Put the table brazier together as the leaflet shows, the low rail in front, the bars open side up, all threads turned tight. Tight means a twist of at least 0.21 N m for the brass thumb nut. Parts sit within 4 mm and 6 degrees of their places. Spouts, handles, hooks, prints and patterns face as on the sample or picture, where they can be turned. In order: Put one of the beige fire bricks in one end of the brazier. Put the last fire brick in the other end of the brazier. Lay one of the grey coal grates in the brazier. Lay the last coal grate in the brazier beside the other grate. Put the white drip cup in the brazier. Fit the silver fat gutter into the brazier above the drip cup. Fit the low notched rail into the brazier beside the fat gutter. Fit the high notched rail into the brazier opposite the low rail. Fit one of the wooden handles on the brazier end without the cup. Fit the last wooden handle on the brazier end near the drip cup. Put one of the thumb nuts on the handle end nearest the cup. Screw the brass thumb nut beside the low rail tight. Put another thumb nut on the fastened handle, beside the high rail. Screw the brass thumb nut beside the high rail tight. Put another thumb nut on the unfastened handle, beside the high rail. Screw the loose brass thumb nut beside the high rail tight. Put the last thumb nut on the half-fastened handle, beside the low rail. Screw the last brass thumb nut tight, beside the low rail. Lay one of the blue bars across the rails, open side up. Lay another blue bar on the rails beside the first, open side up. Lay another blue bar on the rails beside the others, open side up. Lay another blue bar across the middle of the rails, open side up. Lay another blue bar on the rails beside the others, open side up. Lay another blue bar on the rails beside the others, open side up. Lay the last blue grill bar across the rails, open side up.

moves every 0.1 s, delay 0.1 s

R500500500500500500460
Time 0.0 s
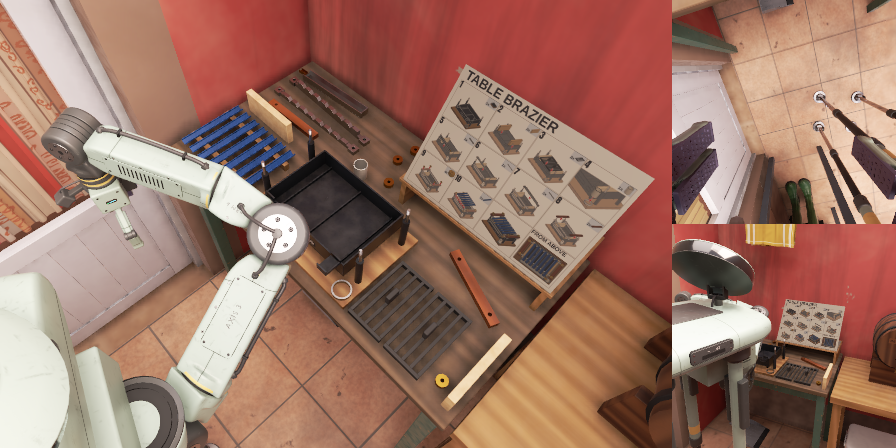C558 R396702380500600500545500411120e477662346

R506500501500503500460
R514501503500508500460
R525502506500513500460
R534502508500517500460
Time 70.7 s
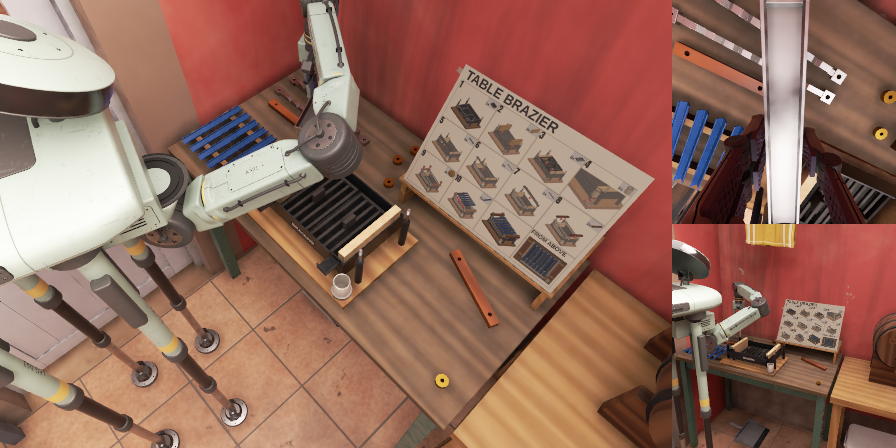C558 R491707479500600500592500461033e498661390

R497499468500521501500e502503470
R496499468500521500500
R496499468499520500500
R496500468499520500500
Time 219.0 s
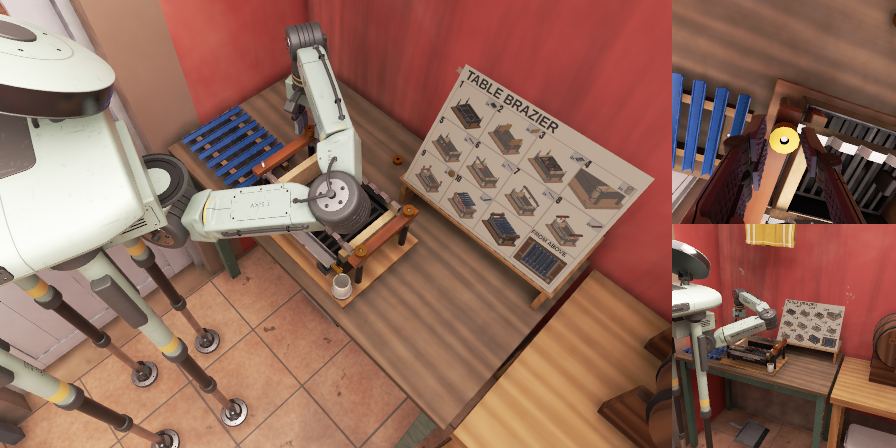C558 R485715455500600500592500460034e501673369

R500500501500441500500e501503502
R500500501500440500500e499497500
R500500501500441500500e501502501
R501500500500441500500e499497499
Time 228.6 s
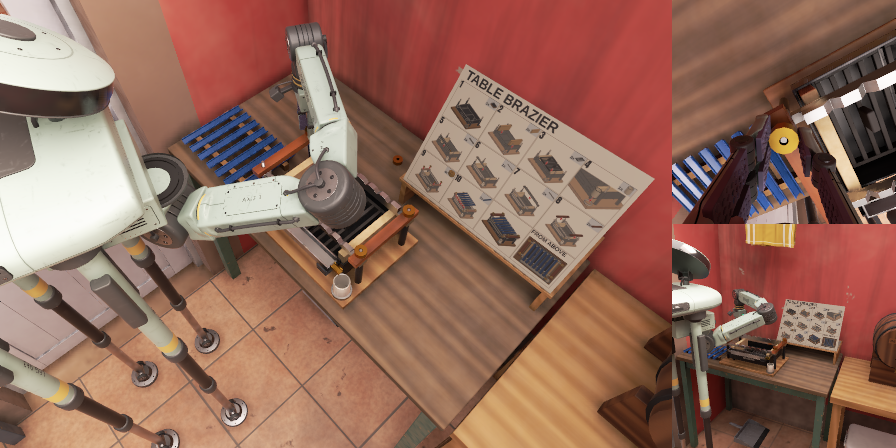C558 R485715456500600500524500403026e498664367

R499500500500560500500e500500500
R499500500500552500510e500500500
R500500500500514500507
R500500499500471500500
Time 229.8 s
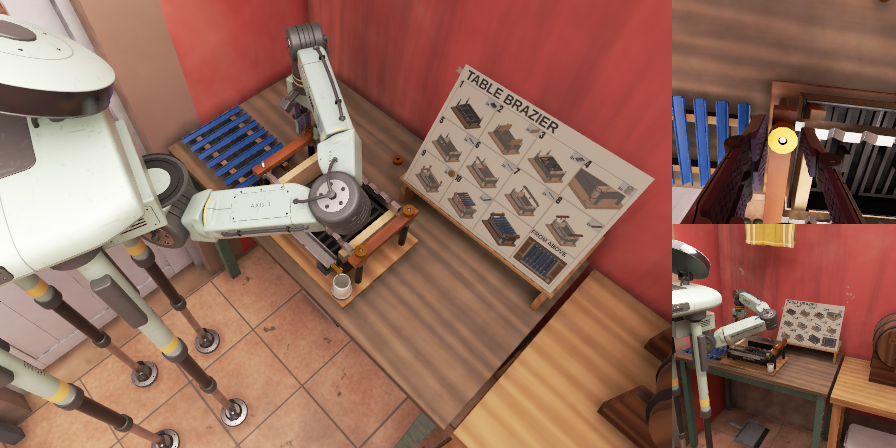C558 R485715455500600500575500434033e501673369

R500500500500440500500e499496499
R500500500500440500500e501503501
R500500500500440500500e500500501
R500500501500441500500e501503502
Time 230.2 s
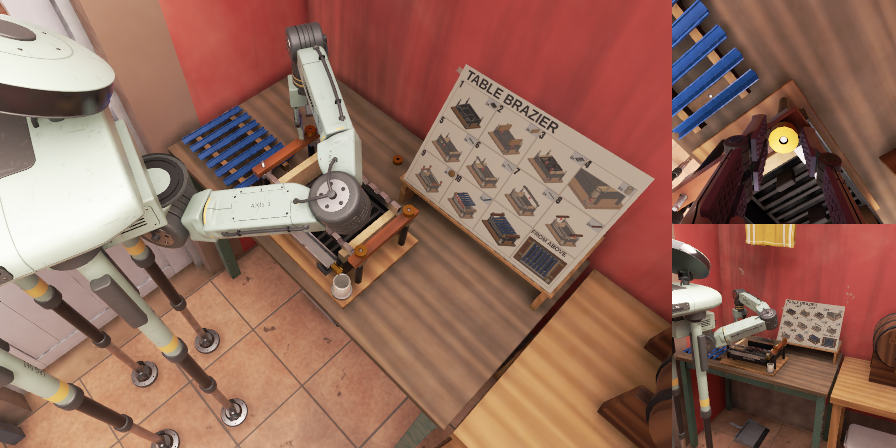C558 R485715455500600500598500521033e501673369

R501500501500440500500e499497500
R500500500500440500500e500500501
R500500500500441500500e499497500
R500500501500440500500e501502501
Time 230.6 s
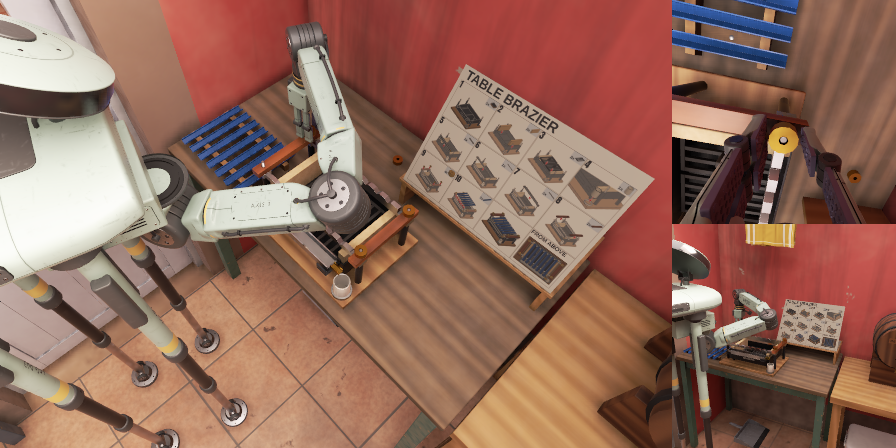C558 R485715456500600500550500587033e501673369

R500500500500441500500e500499500
R499500500500440500500e500500500
R499500500500440500500e499497499
R499500500500440500500e500501500
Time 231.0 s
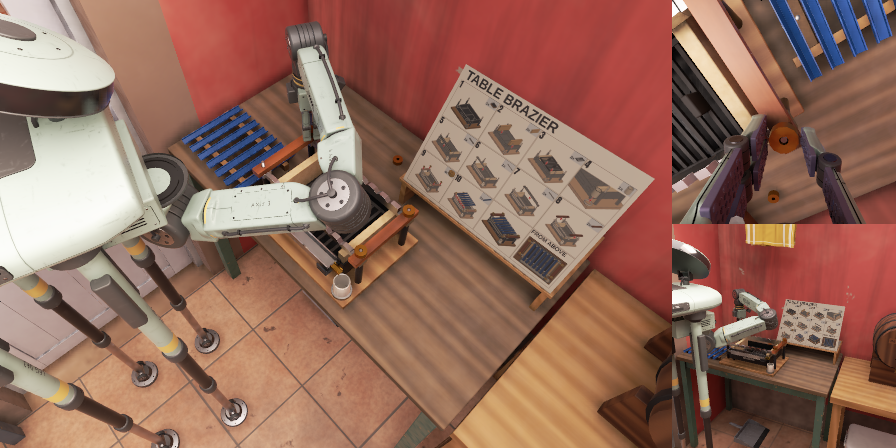C558 R485715456500600500469500595033e502673369

R500500500500440500500e500499499
R500500500500445500500e500499499
R500500500500464500500
hold
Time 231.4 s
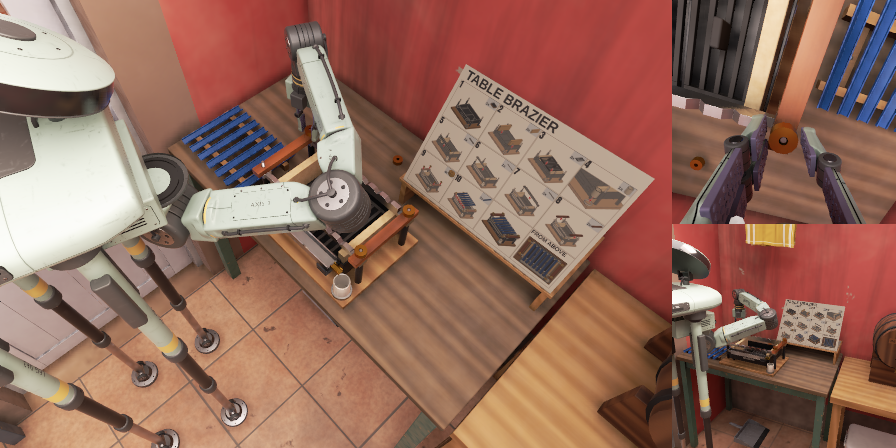C558 R485715456500600500410500545033e501673369

hold
R500500500500500500500
hold
R500500500500504500483
R500500501500523500500e496489497
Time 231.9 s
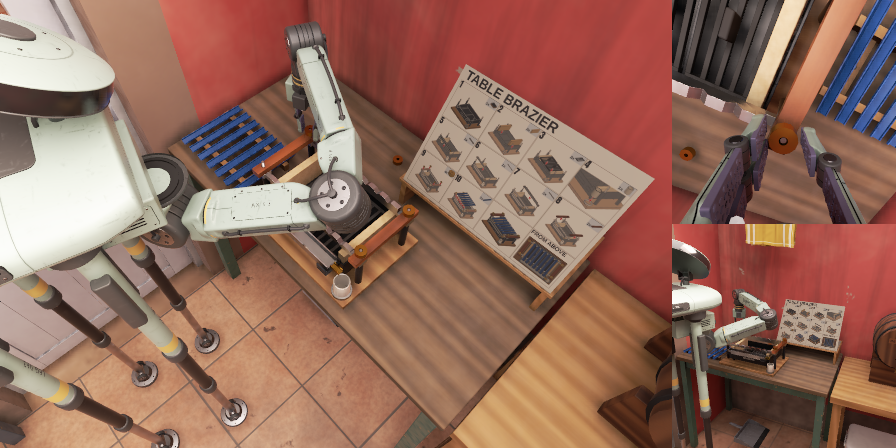C558 R484715456500600500408500540033e502673369

R500500500500544500500
R501500500500555500500e491477494
R501500500501558500500
R501500500500560500500e496490497
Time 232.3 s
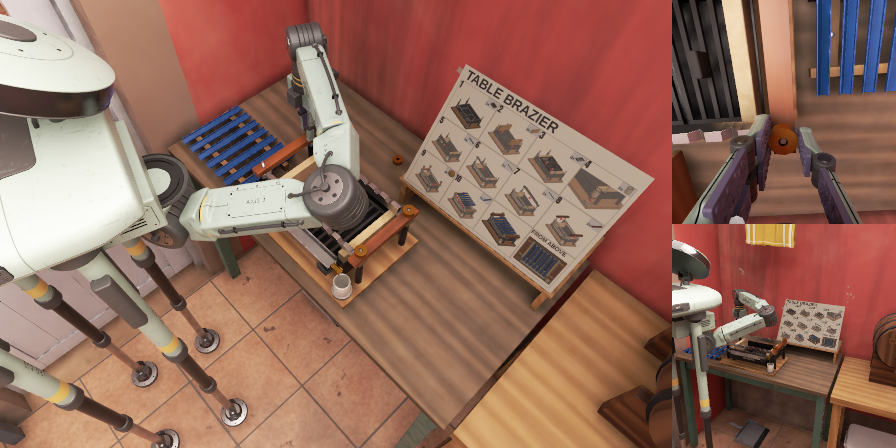C558 R484715456500600500447500585026e499668368

R501499500500558500500
R501499500500559500500e500500500
R501499500500558499500e502504501
R501499500500558499500e501502501
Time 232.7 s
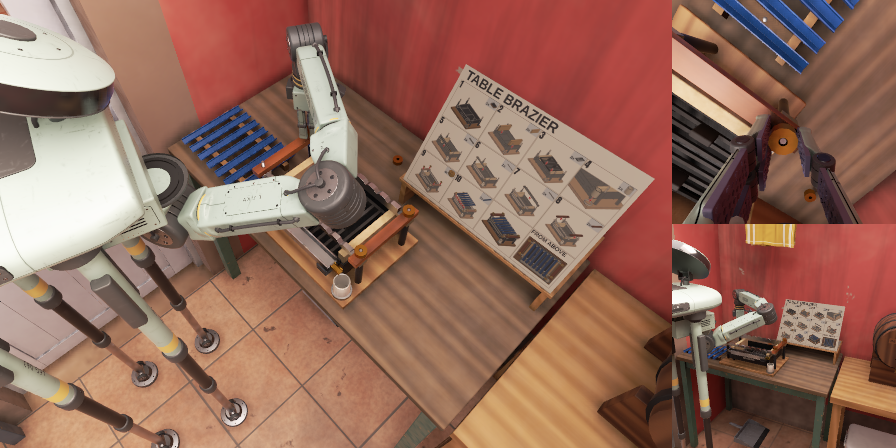C558 R485715456500600500527500596025e498664367

R501499499500559500500e499498500
R500499499500558500500e498497499
R500499499500559500500e499499500
R500499499500559500500e499498500
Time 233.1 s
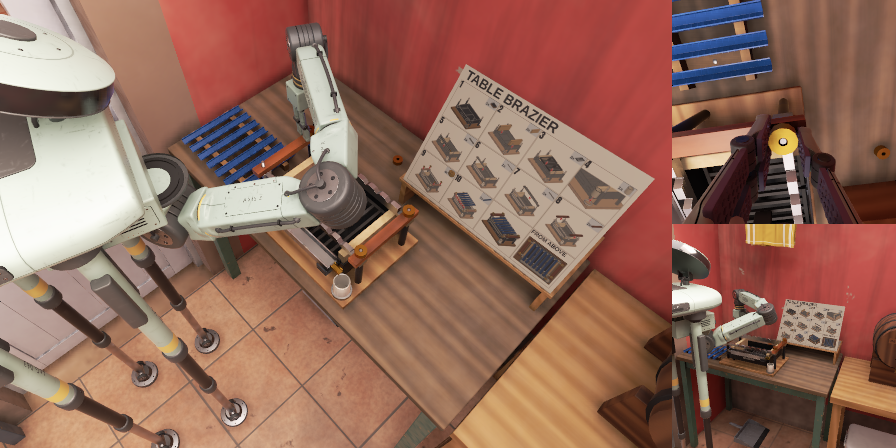C558 R485715456500600500589500546025e498665367

R500499499500559500500e502504501
R500499499500559500500
R499499499500559500500e500500500
R499499499500558500500
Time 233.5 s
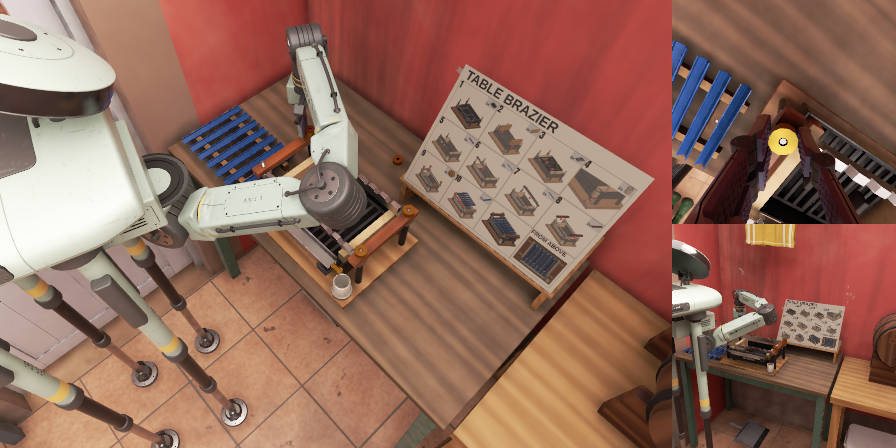C558 R485715456500600500597500476025e498665367

R499499499500558500500e500501501
R499499500500558500500e500500501
R499499500500557500500e502504502
R499499500500550500500
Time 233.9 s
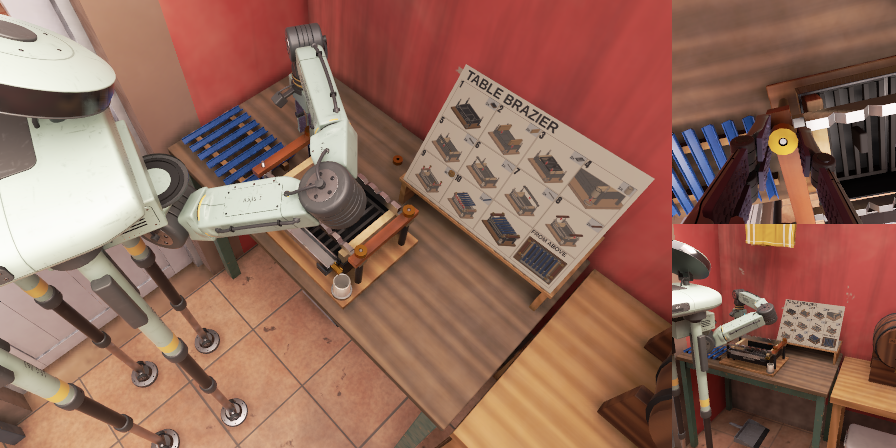C558 R485715455500600500549500413025e498664367

R499499500500543500500e500500500
R499499500500539500500e501502501
R499499500500538500500
R499499501500538500500e502504501
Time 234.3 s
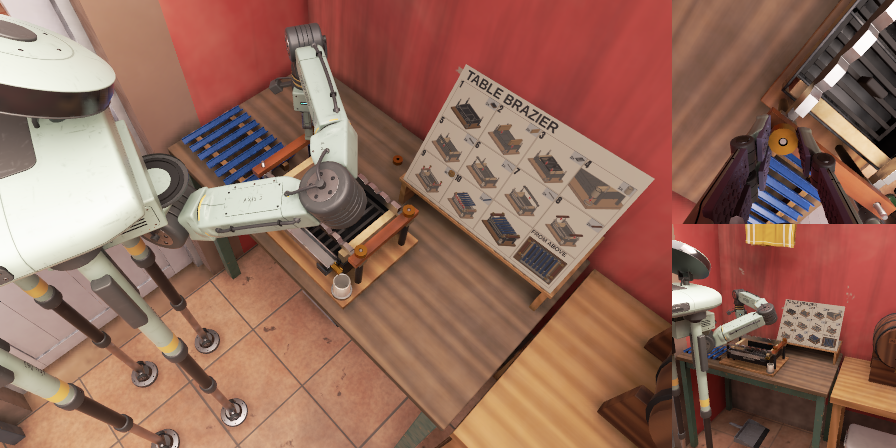C558 R485715455500600500480500402025e498665367

R499499501500536500500
R499499501500524501500
hold
hold
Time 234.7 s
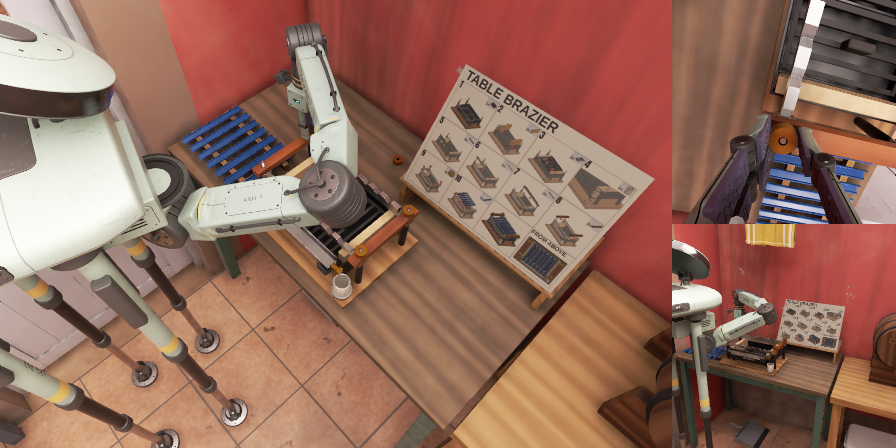C558 R484715456500600499443499418025e498664367

R500499500
R500499500501501500511
hold
hold
hold
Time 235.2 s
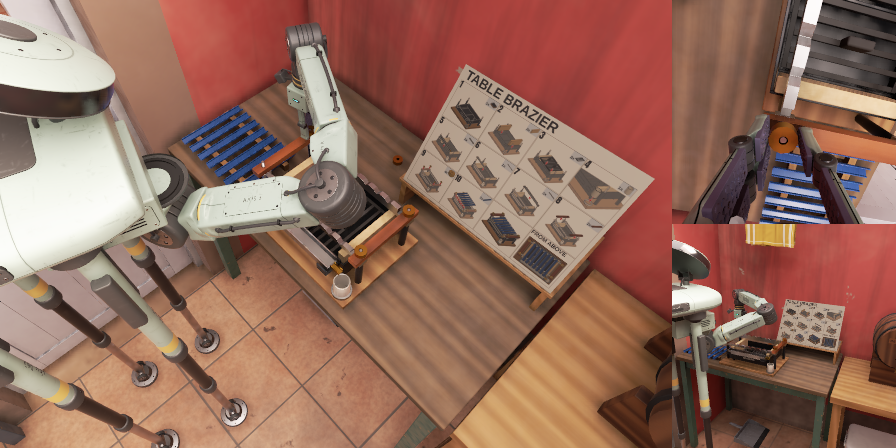C558 R484715456500600500442500418031e498664367

R500498500
R500489500
R501479500500499500506
R507476501500497499500
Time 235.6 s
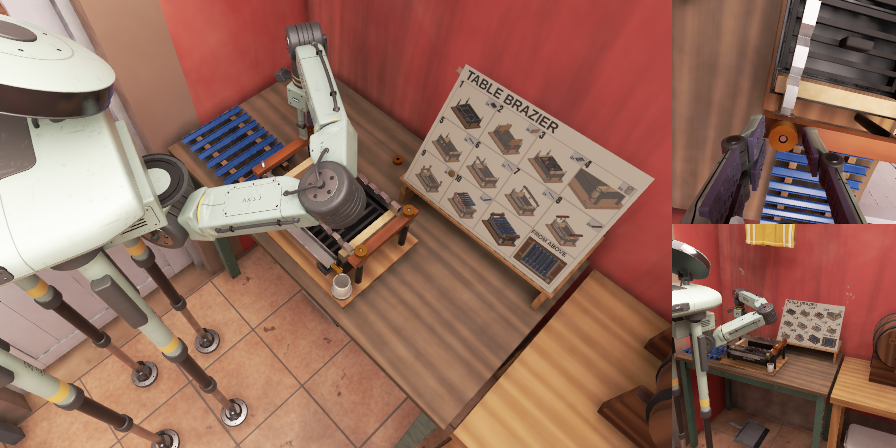C558 R484714456500600500442500418036e498664367

R515481502500494500500
R529495504499489500500
R539509505500484500500
R546521506500481500500
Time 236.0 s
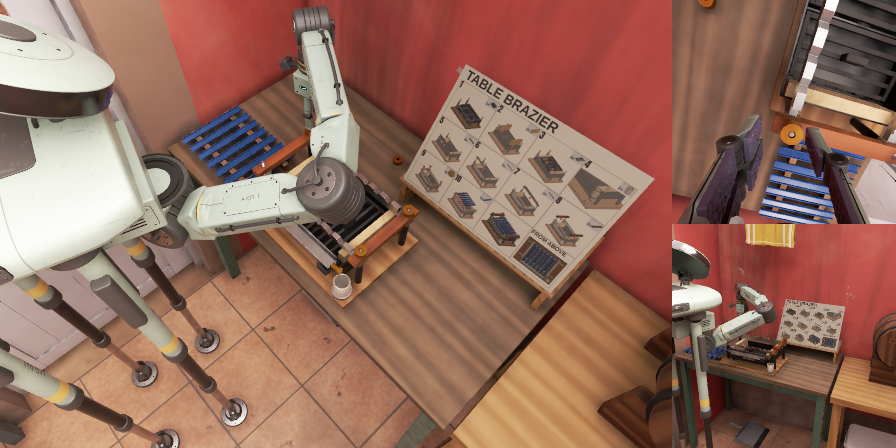C558 R488706456500600500447500415042e498663368

R549527506500481500500e509523504
R548530506500481499500
R549531505500481499500
R548531506500481499500
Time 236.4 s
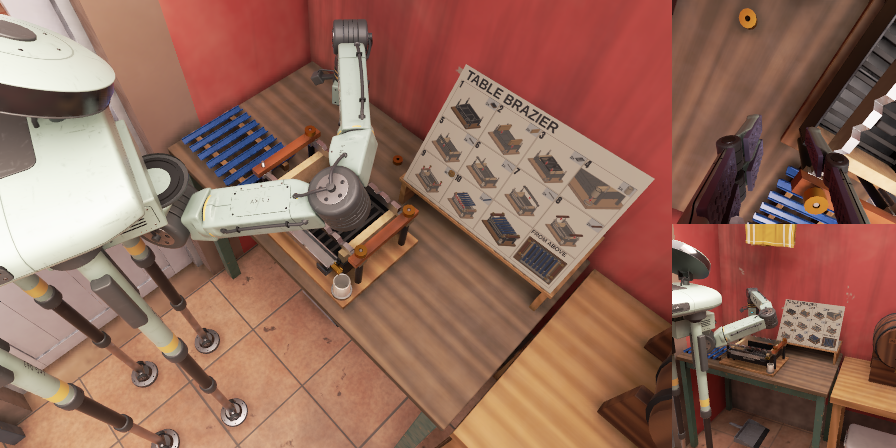C558 R510716458499600500474500404042e502673370

R548530506500481499500
R548530506500480499500e505519514
R547530506501481499500e504516515
R542529505501484499500e503514514
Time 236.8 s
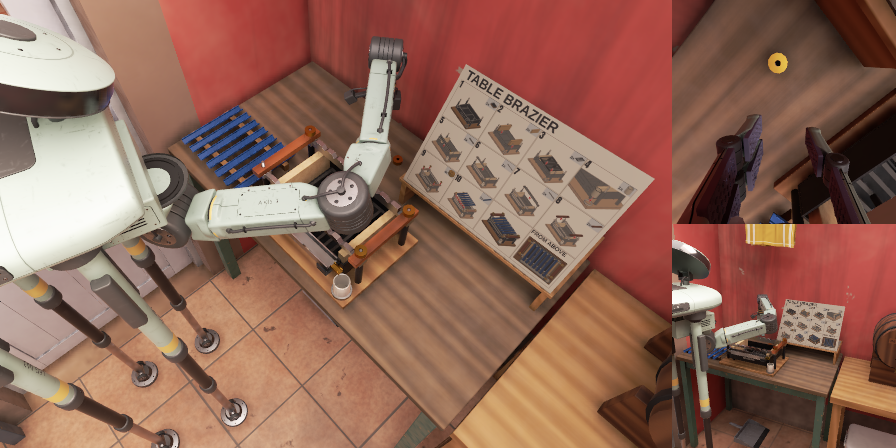C558 R529728461499600499501499400042e504682376

R534528504500487499500
R522524503500491498500
R510520502
R503512501501499499500
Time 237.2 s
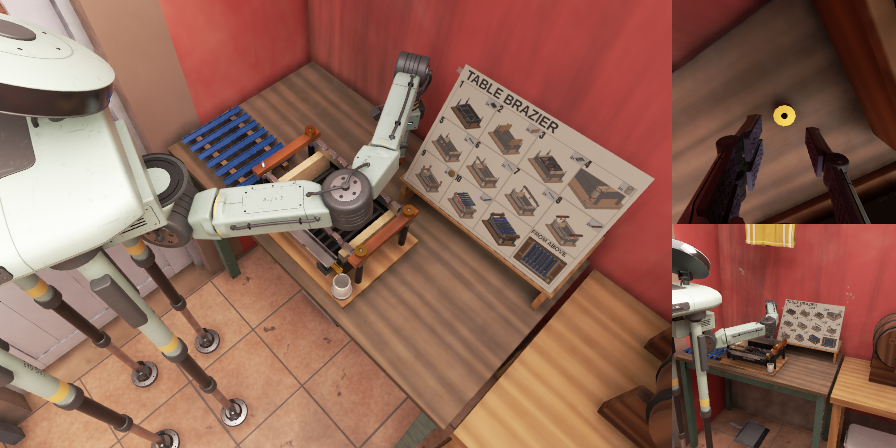C558 R543740462499600499519499402042e505688381

hold
hold
hold
hold
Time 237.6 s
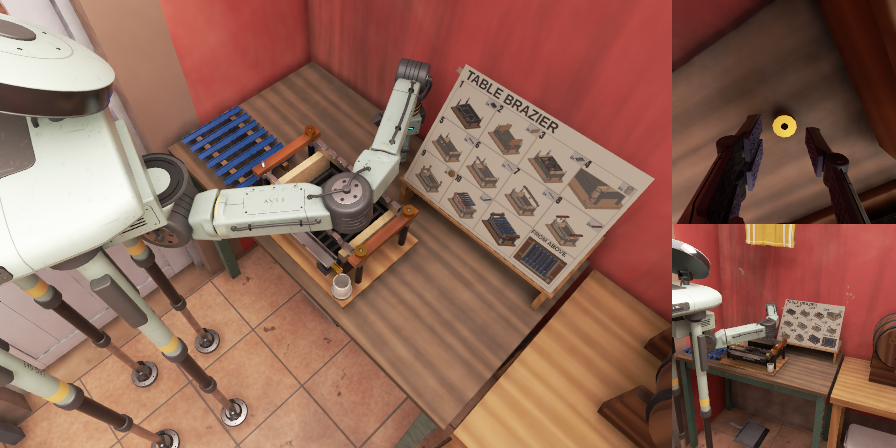C558 R544743462500600500520500402042e506690381

hold
R500508500
R500516500
R500520499
R500517500
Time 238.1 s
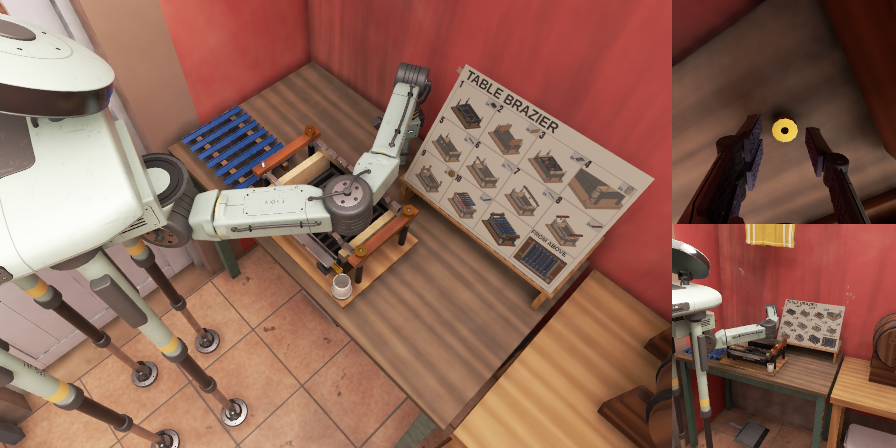C558 R544747462500600500520500402042e506692381

R500514500e500503499
R500510500e500502499
Re500500499
R500501500
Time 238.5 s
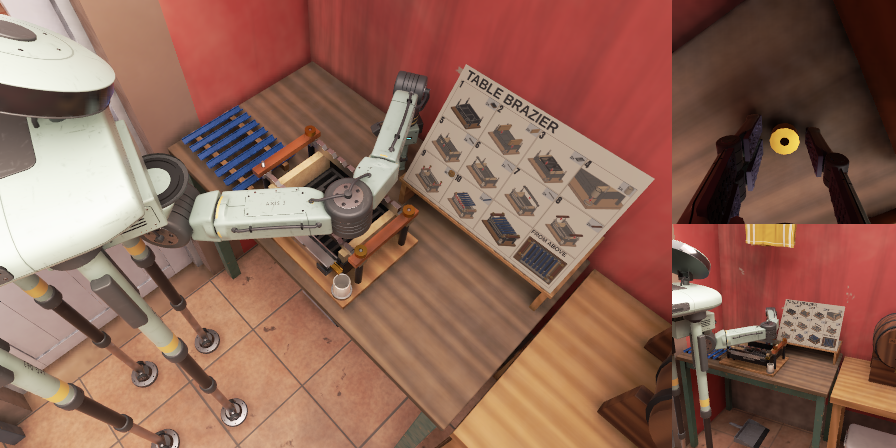C558 R544752462500600500520500402042e506694380

hold
R499501500500500500479
hold
R500500500
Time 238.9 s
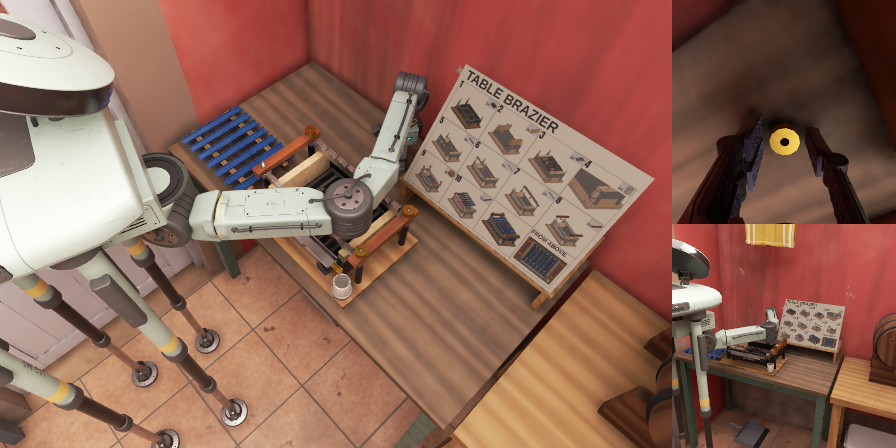C558 R544752462500600500520500402040e506694380

hold
hold
hold
hold
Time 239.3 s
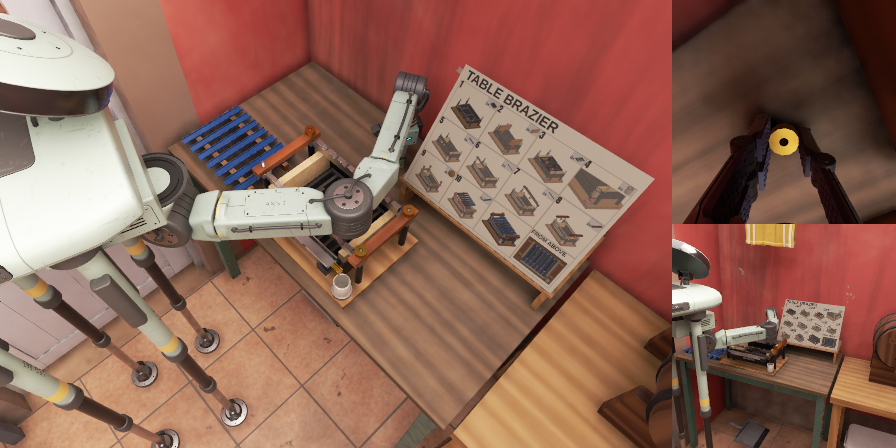C558 R544752462500600500520500402026e506694380

R500500500500500500495
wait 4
R499490500
R497480499500499500500
R488469495500495500500
R477464491500491500500
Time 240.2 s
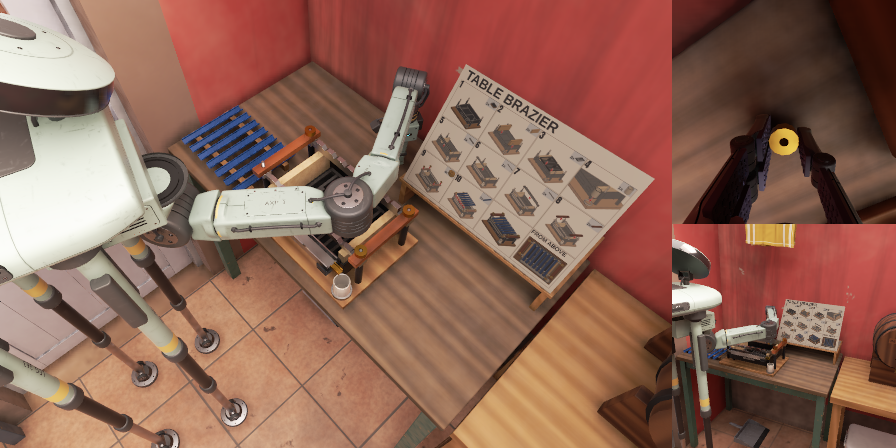C558 R543747462500600500521500402025e506692380

R467463487500488500500e497480480
R460464485499486500500e495479476
R456464483499485501500e495482478
R456464483499485501500e494483478
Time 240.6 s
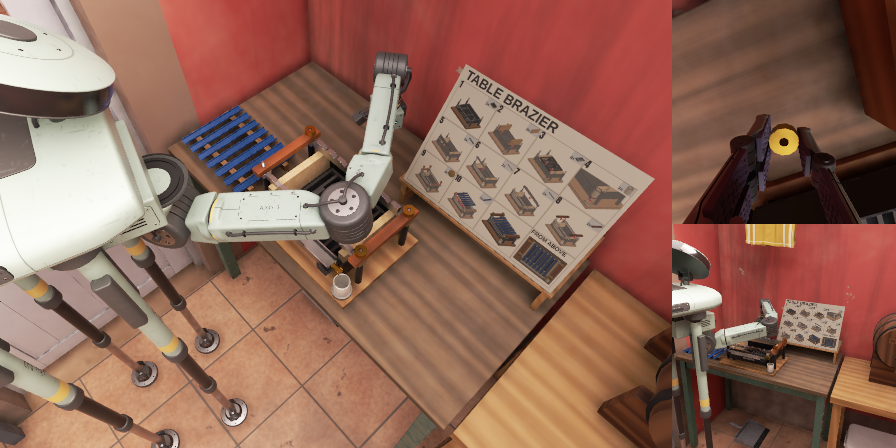C558 R529732457501600500538500407025e504685372

R456463483500484501500e491473479
R456465484500484501500e489469480
R454467483499484501500e489473482
R452471482499484501500e491483484
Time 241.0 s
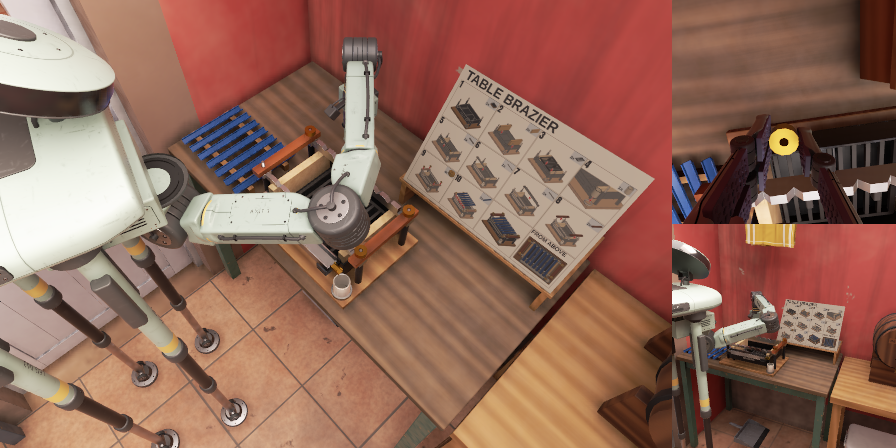C558 R511718450501600500557500418025e501675363

R449476481499482501500e493491484
R447480480500481502500e494495485
R447485481500481502500e495496487
R447488480499481501500e496497490
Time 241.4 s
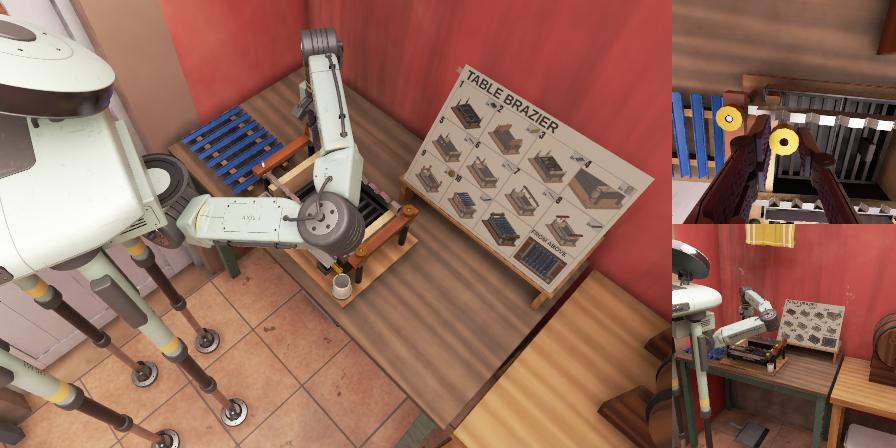C558 R490708443501600501576500434025e497670356

R445489480499481501500e497497493
R446489480499482501500e497496496
R451490482500483501500
R457492484500485501500
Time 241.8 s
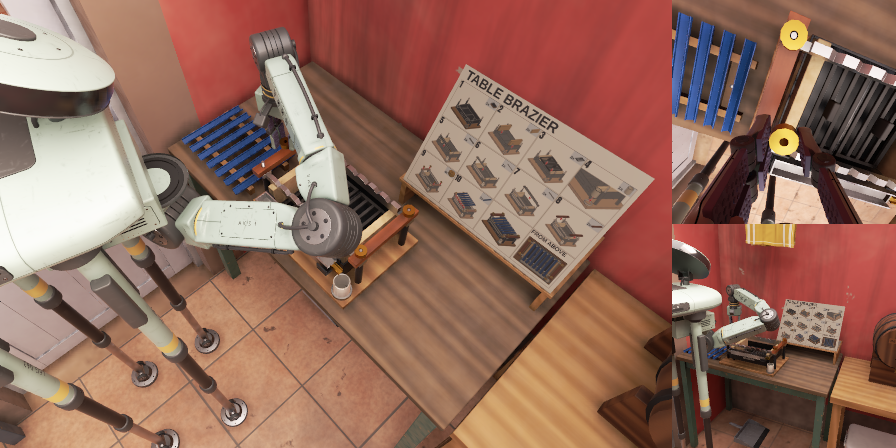C558 R469704435501600500590499456025e496668352

R469497489499489502500
R480501493499492501500
R491502497
hold
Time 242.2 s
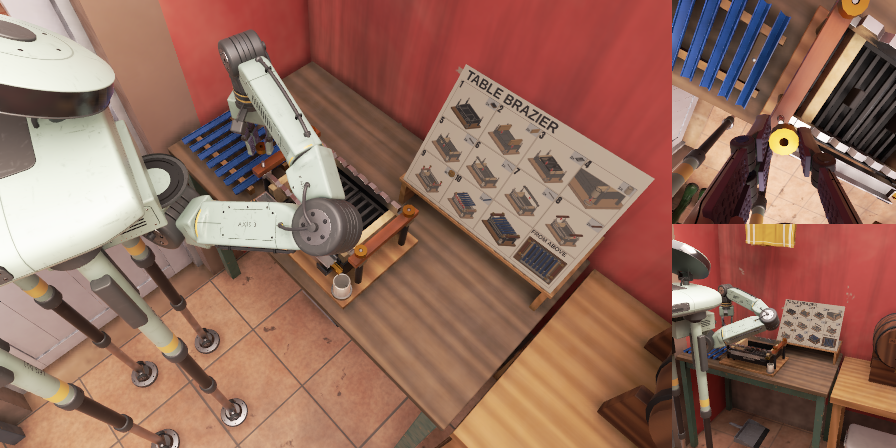C558 R458703431501600500595499469025e496668353

R499500500500500501500
hold
R500500500
R500502500
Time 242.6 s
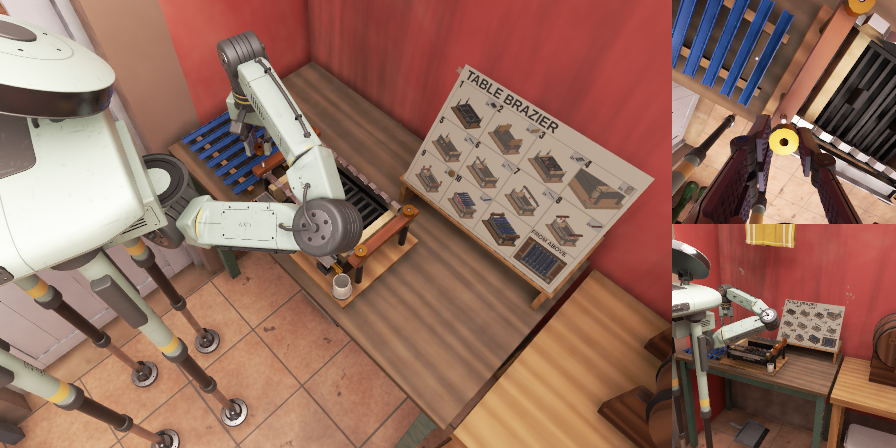C558 R457703430500600500595500470025e496668353

R500504500
R499506500
R499506500
R500506500
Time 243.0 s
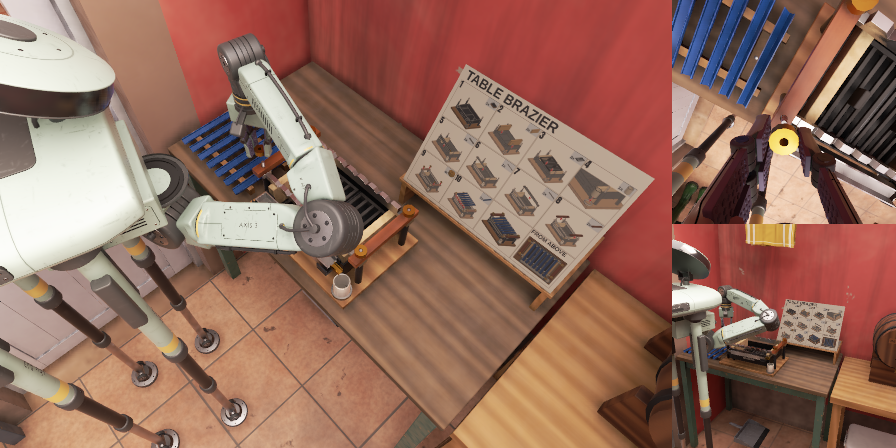C558 R457705430500600500595500470025e496669353

R501505500
R500505500
R500505500
R500506500
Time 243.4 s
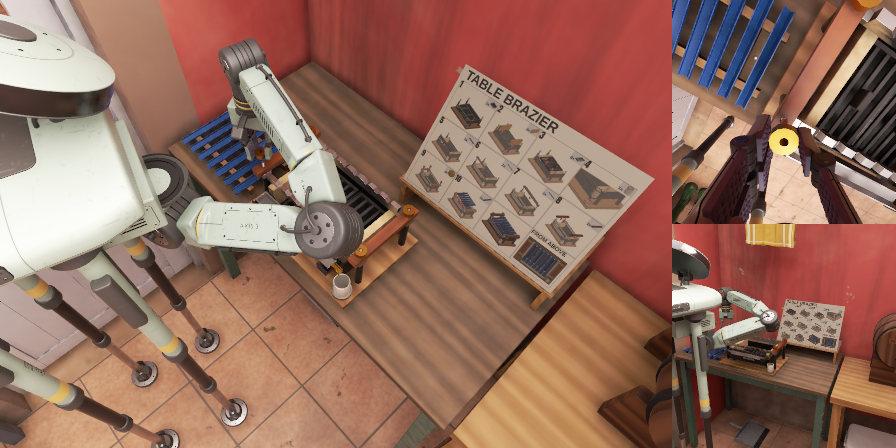C558 R457707430500600500595500470025e497670353

R500506500
R500506500
R500505500
R500505500
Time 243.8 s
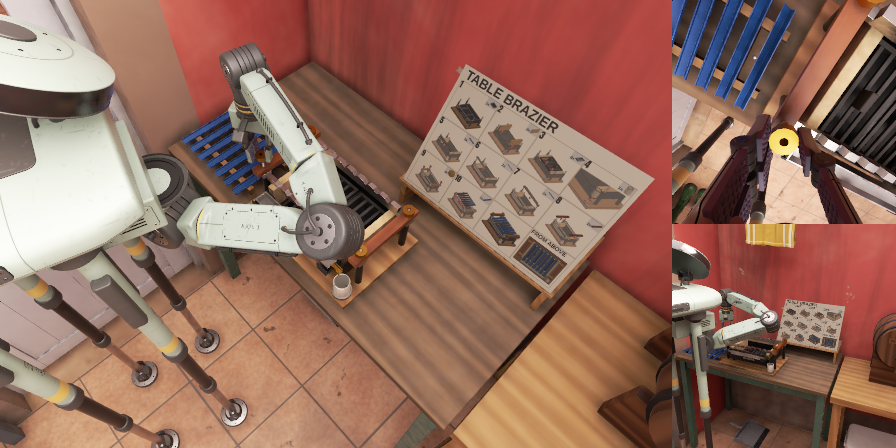C558 R457710430500600500595500470025e497671353

R500506500
R500506500
R500506500
R500505500
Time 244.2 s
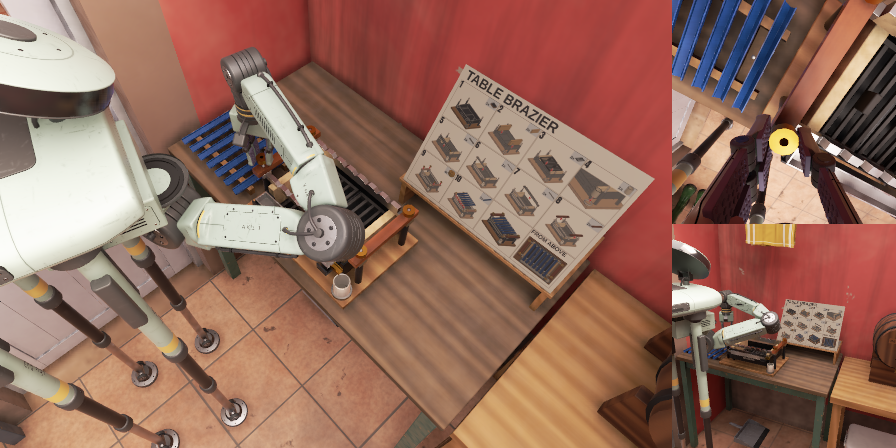C558 R457712430500600500595500470025e497673353

R500505500e499499498
R500505500
R500505500
R500503500
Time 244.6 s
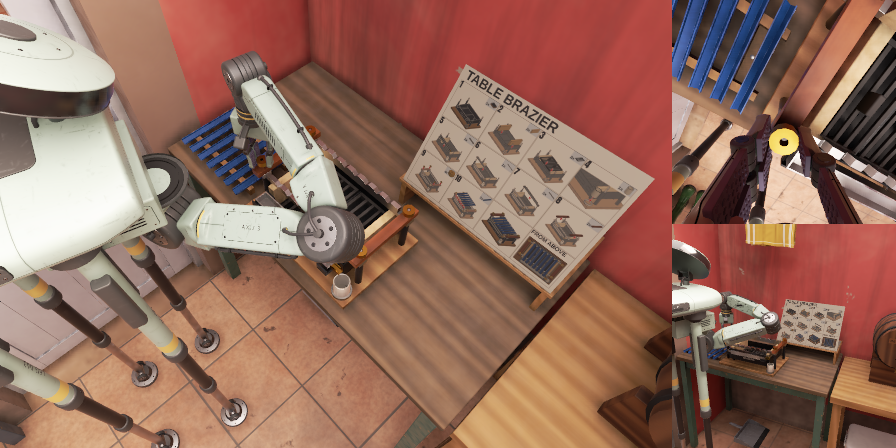C558 R457714430500600500595500470025e497673352

R500502500
R500500500
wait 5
R500500500500523500500
R500500500500546500500
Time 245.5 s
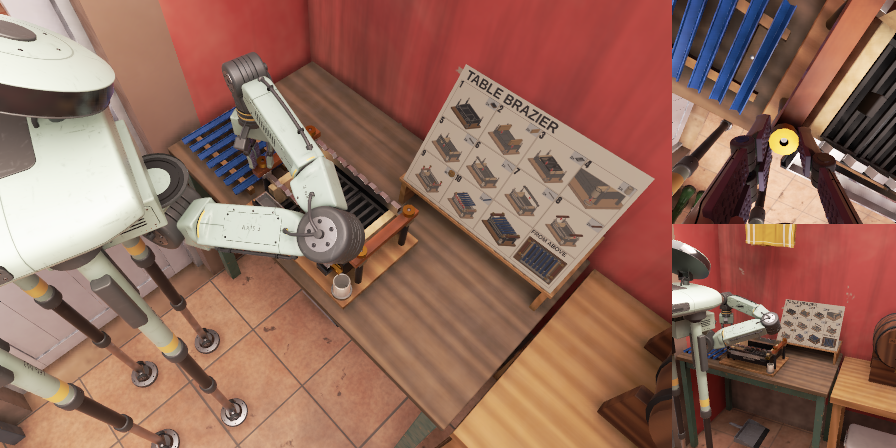C558 R457715430500600500595500470025e497673352

R500500500500558500500
R500500500500560500500e488480491
R500500500500559500500e496494497
R500500500500559500500e501502501
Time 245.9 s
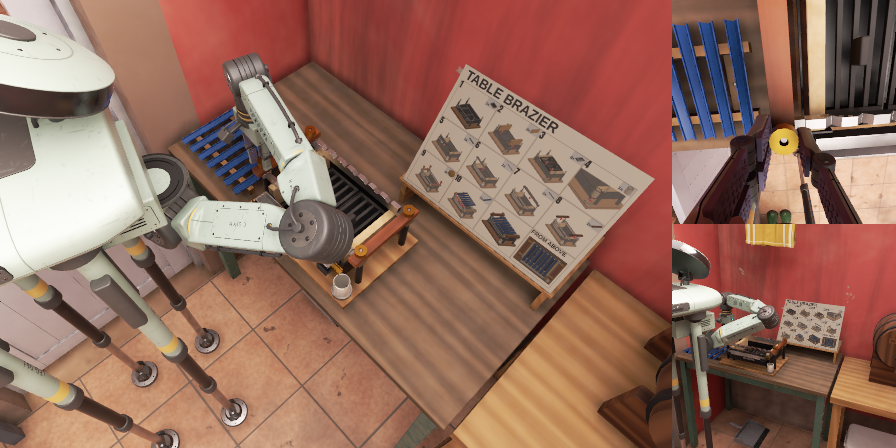C558 R457715430500600500552500415025e491663347

R499500500500558500500e502503501
R499500500500558500500e498496499
R499500500500559500500e495491497
R499500500500553500510
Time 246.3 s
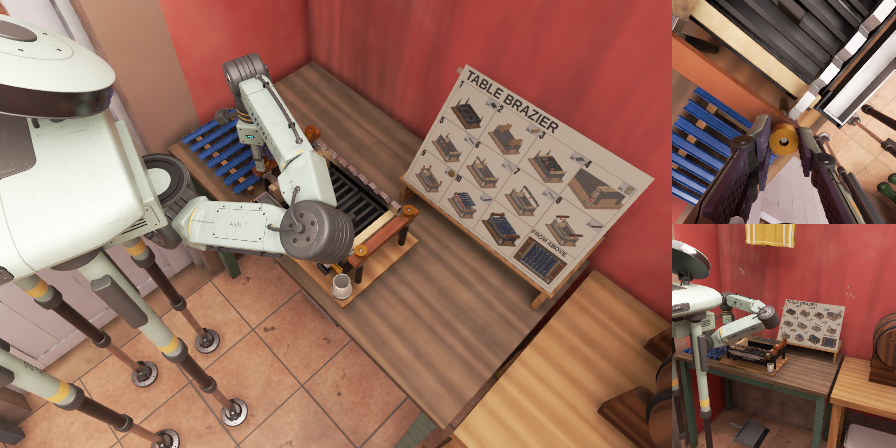C558 R457715430500600500473500404025e491663347

R500500500500514500508
R500500500500472500500
R500500501500448500500
R501500501500443500500
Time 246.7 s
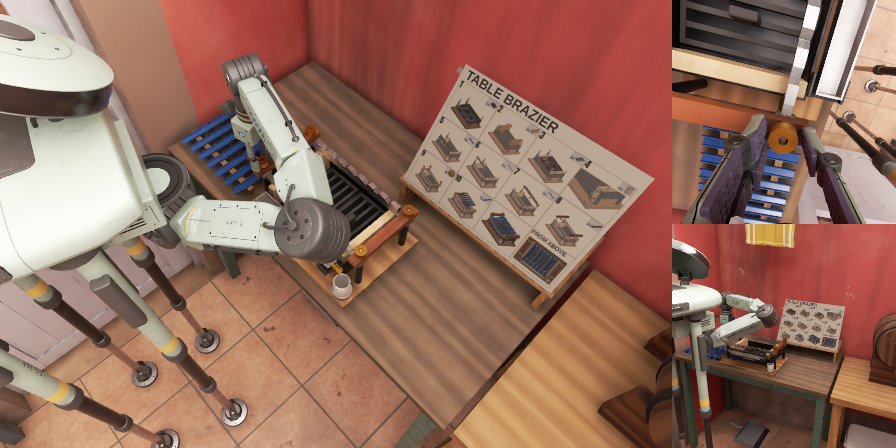C558 R457715430500600500451500413034e491663347

R500500500500443500500e513525512
R500501500500442500500e505510505
R500500499500443500500e498497499
R500500500500443500500e499498499
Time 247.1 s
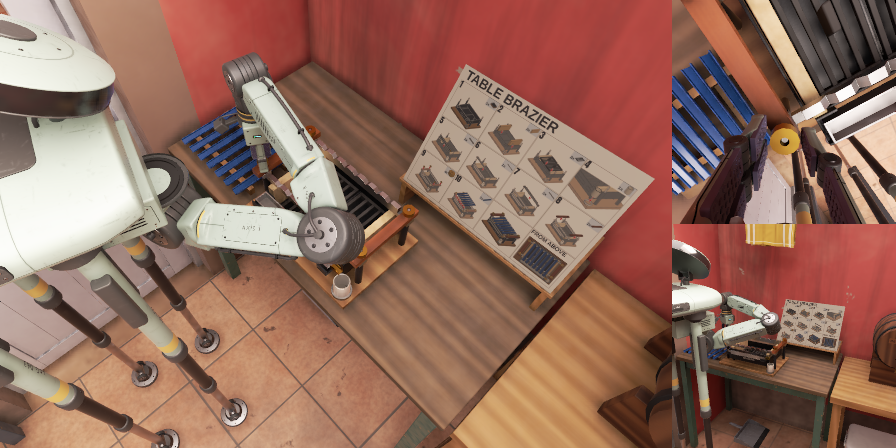C558 R457715431500600500529500404034e497673352

R500500500500443500500e500500501
R500500500500443500500e500500501
R500500500500443500500e500499500
R500500500500442500500e501502501
